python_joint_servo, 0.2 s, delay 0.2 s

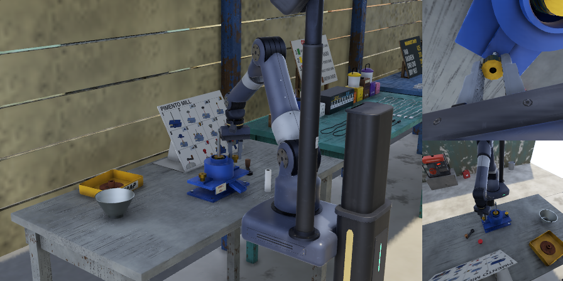R joints 27 40 86 0 55 -166, 474 -212 112, -1 0 -100, 65 76 -1, 25. Torso joints 520. Base. Camera -799 1441 817, 62 -73 -29, -77 -64 -1
arm.servo_j([0.472, 0.693, 1.496, -0.006, 0.955, -2.899])
arm.gripper.move(0.025)
torso.move(0.520)
base.move(0.000, 0.000, 0.000)

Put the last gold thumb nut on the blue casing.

arm.servo_j([0.466, 0.699, 1.498, -0.002, 0.944, -2.916])
arm.gripper.move(0.000)
